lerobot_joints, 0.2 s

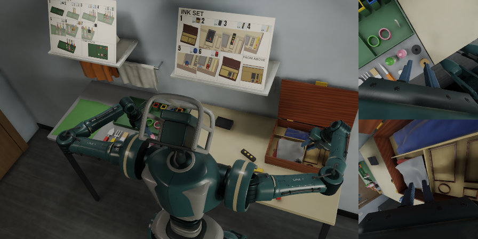R joints 63 60 -70 63 115 -82 -4, 502 -382 96, 0 58 -82, 0 -82 -58, 20. L joints 90 98 -90 132 96 -76 -12, 316 347 181, 14 -21 -97, -70 -71 5, 31. Torso joints 429. Base. Camera -568 -419 1512, 56 36 -75, 39 -91 -15
{"right_j1.pos": 63.3, "right_j2.pos": 60.2, "right_j3.pos": -69.5, "right_j4.pos": 62.9, "right_j5.pos": 115.4, "right_j6.pos": -82.3, "right_j7.pos": -3.8, "right_grip.pos": 19, "left_j1.pos": 90.2, "left_j2.pos": 98.3, "left_j3.pos": -90.4, "left_j4.pos": 131.6, "left_j5.pos": 95.7, "left_j6.pos": -76.4, "left_j7.pos": -11.8, "left_grip.pos": 28, "t1.pos": 428.5, "forward.pos": 0.0, "left.pos": 0.0, "turn_left.pos": 0.0}

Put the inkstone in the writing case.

{"right_j1.pos": 65.7, "right_j2.pos": 61.2, "right_j3.pos": -73.0, "right_j4.pos": 67.0, "right_j5.pos": 115.9, "right_j6.pos": -79.7, "right_j7.pos": -3.0, "right_grip.pos": 21, "left_j1.pos": 90.3, "left_j2.pos": 98.4, "left_j3.pos": -90.4, "left_j4.pos": 131.6, "left_j5.pos": 95.8, "left_j6.pos": -76.5, "left_j7.pos": -11.9, "left_grip.pos": 28, "t1.pos": 427.9, "forward.pos": 0.1, "left.pos": 0.0, "turn_left.pos": 0.0}
